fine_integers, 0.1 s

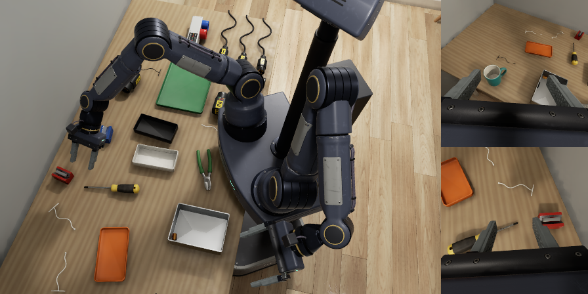R 641 -171 139, 46 49 -74, 75 -66 3, 59. L 248 348 359, 80 -11 -58, -14 -99 -1, 110. Base. Camera 415 501 1290, -18 -44 -88, -95 32 4
64146,-17077,13906,-24580,-11211,-9649,5885,24835,34799,35923,27408,-1994,14047,11000,0,0,0

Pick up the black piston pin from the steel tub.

60033,-13226,14145,-24583,-11682,-9416,5885,24823,34773,35942,27402,-1994,14063,11000,7,1,1
